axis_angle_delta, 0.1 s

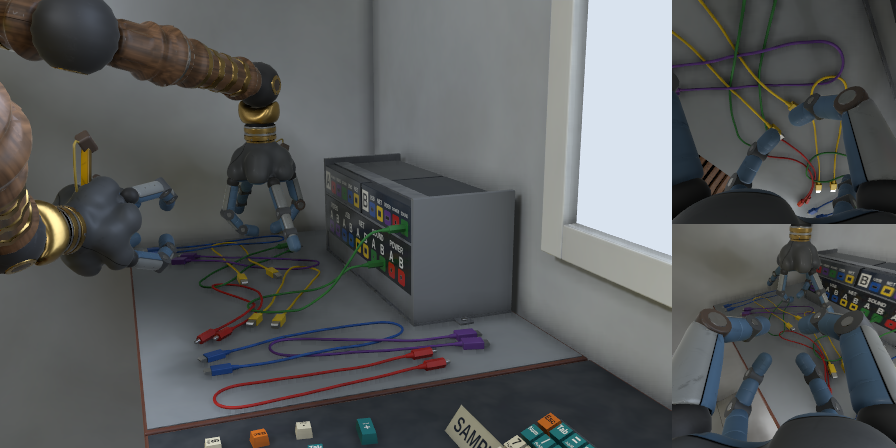R 478 -9 980, 54 82 -17, 52 -49 -70, 55, tips 0 -37 179, 37 0 179, 0 37 179, -37 0 179. L 698 250 879, 0 4 -100, 98 18 1, 22, tips 0 21 163, 146 0 157, 0 -21 163, -145 0 159. Base. Camera 460 -1056 1209, 27 93 -23, 96 -29 -3

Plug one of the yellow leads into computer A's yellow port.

right position: 0.0 0.0 0.0; gripper: 5.5; thumb: 0.0 0.1 0.0; index: 0.0 0.0 0.0; middle: 0.0 -0.1 0.0; ring: 0.0 0.0 0.0
left position: 0.1 -3.1 0.7; rotation: -0.59 0.06 0.80 3.1; thumb: 0.0 0.0 0.0; index: 0.0 0.0 0.1; middle: 0.0 0.1 0.0; ring: -0.2 0.0 -0.1
base: 0.0 0.0 0.0
